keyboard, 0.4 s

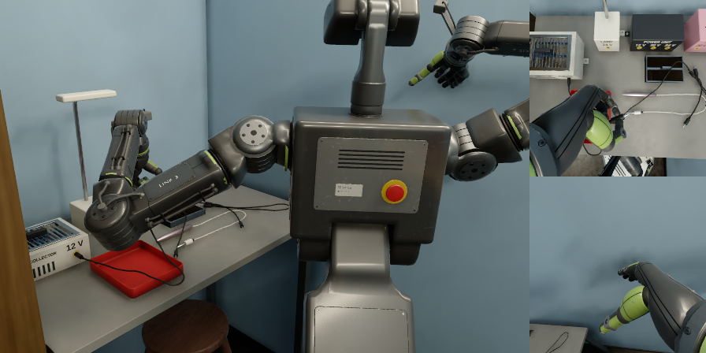R 422 127 1143, -42 67 62, 79 -7 61, 96, tips 15 -12 123, 21 106 124, 4 106 125, -13 107 122, -28 104 102. L -272 441 1101, 63 75 18, 77 -60 -23, 1, tips 18 -34 107, 19 -53 110, 7 -45 62, -11 -44 55, -22 -42 51. Base. Camera 624, 1 33 94, 100 -2 0

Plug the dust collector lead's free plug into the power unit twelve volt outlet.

L> a38 r16 s33 q1 x1
